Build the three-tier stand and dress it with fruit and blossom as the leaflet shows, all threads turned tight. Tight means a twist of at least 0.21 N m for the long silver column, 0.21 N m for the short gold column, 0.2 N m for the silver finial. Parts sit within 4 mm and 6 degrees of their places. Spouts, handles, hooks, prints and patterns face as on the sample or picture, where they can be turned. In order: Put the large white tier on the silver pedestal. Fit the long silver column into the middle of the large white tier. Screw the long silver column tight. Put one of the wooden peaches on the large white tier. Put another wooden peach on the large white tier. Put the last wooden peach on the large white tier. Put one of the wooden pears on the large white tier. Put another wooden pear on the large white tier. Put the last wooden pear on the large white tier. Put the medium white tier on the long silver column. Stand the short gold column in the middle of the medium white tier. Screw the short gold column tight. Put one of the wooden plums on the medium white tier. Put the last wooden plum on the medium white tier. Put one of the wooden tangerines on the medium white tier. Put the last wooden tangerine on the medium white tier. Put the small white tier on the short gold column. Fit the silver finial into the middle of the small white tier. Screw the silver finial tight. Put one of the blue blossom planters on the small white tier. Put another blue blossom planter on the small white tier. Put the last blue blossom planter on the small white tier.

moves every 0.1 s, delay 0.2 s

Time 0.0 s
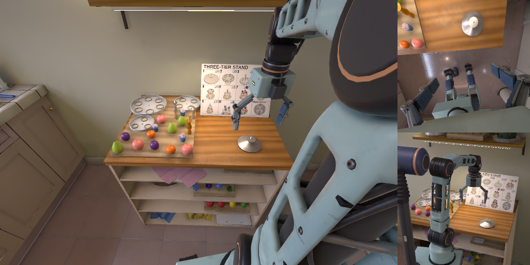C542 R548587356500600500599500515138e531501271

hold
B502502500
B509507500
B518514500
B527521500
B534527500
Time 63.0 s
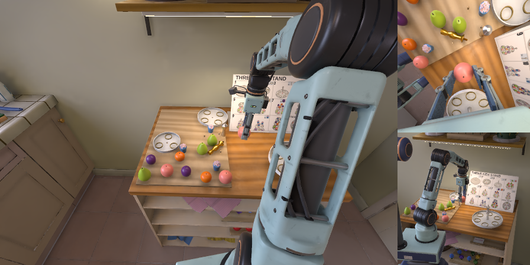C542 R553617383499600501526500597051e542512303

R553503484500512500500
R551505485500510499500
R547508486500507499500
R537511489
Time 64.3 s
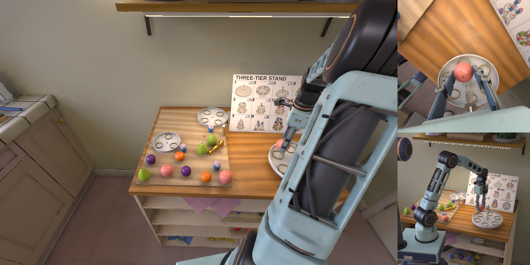C542 R590624372500600500548500588051e554514302

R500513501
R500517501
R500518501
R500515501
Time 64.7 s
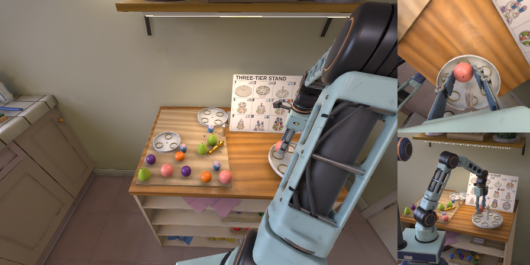C542 R590627372500600500548500588051e555515304

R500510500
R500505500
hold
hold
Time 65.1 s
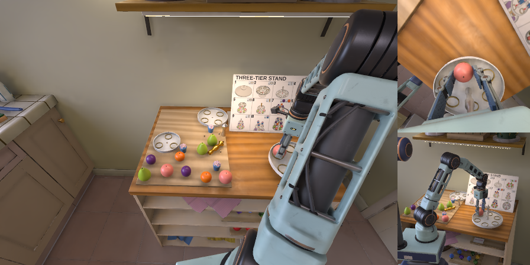C542 R590634372500600500548500588051e556517306

hold
R500501500
hold
R500500500
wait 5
R500500500500500500511
hold
hold
hold
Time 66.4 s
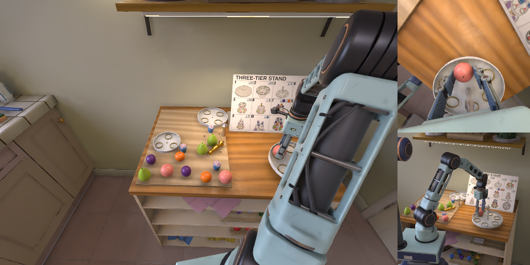C542 R590634372500600500548500588053e556517306

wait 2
R500496500
R500491500
R500485500
R499481500
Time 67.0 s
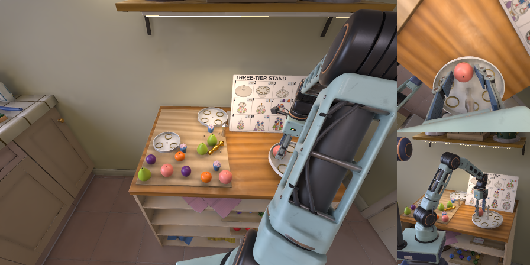C542 R590633372500600500548500588062e556517306

R494481499
R486483499
R472488497500498500500
R460491496500496500500
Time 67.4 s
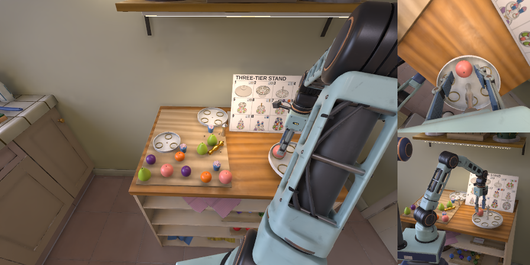C542 R589626372500600500548500588062e554514303

R452494494500493500500
R449496493500490500500
R449498492500486500500
R448498492499483500500
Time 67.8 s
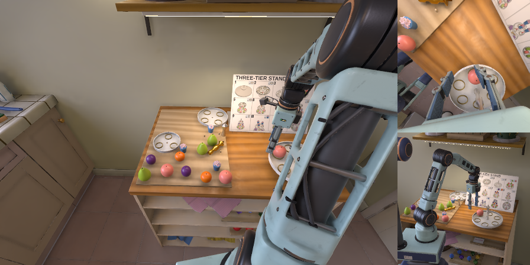C542 R573622370500600501543499590062e546510297

R448499493499483501500
R447500492500483501504
R448500492500482501500
R449500492500482500500
